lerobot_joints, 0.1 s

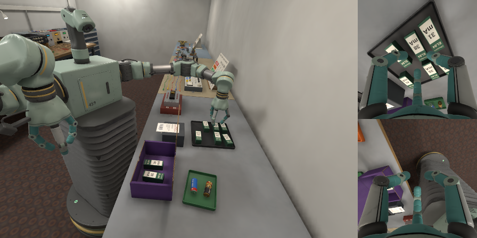R joints 121 62 -86 124 -110 134 33, 340 -290 238, 0 1 -100, -97 26 0, 36, tips 0 -26 146, 22 13 147, -22 13 146. L joints 96 48 -94 72 -123 111 16, 576 383 75, 0 0 -100, 89 46 0, 47, tips 0 32 147, 27 -16 146, -27 -15 147. Torso joints 256. Base. Camera 797 -433 576, -42 74 -53, 84 53 7
{"right_j1.pos": 120.6, "right_j2.pos": 61.8, "right_j3.pos": -86.3, "right_j4.pos": 124.4, "right_j5.pos": -109.7, "right_j6.pos": 134.1, "right_j7.pos": 32.7, "right_grip.pos": 25, "right_thumb_x.pos": 0.0, "right_thumb_y.pos": -26.2, "right_thumb_z.pos": 146.4, "right_index_x.pos": 22.3, "right_index_y.pos": 13.1, "right_index_z.pos": 146.7, "right_middle_x.pos": -22.2, "right_middle_y.pos": 13.1, "right_middle_z.pos": 146.5, "left_j1.pos": 95.8, "left_j2.pos": 48.1, "left_j3.pos": -94.2, "left_j4.pos": 72.2, "left_j5.pos": -122.7, "left_j6.pos": 111.1, "left_j7.pos": 15.6, "left_grip.pos": 33, "left_thumb_x.pos": 0.0, "left_thumb_y.pos": 31.5, "left_thumb_z.pos": 146.9, "left_index_x.pos": 27.4, "left_index_y.pos": -15.9, "left_index_z.pos": 146.3, "left_middle_x.pos": -27.1, "left_middle_y.pos": -15.4, "left_middle_z.pos": 146.7, "t1.pos": 256.0, "forward.pos": 0.0, "left.pos": 0.0, "turn_left.pos": 0.0}

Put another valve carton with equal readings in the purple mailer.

{"right_j1.pos": 120.6, "right_j2.pos": 61.8, "right_j3.pos": -86.3, "right_j4.pos": 124.4, "right_j5.pos": -109.7, "right_j6.pos": 134.1, "right_j7.pos": 32.7, "right_grip.pos": 26, "right_thumb_x.pos": 0.0, "right_thumb_y.pos": -26.2, "right_thumb_z.pos": 146.2, "right_index_x.pos": 22.6, "right_index_y.pos": 13.5, "right_index_z.pos": 146.6, "right_middle_x.pos": -22.6, "right_middle_y.pos": 13.2, "right_middle_z.pos": 146.6, "left_j1.pos": 95.1, "left_j2.pos": 48.1, "left_j3.pos": -94.0, "left_j4.pos": 72.3, "left_j5.pos": -122.7, "left_j6.pos": 110.5, "left_j7.pos": 16.0, "left_grip.pos": 33, "left_thumb_x.pos": 0.0, "left_thumb_y.pos": 32.2, "left_thumb_z.pos": 146.8, "left_index_x.pos": 27.6, "left_index_y.pos": -15.9, "left_index_z.pos": 146.2, "left_middle_x.pos": -26.6, "left_middle_y.pos": -15.1, "left_middle_z.pos": 146.7, "t1.pos": 256.0, "forward.pos": 0.0, "left.pos": -0.3, "turn_left.pos": 0.0}
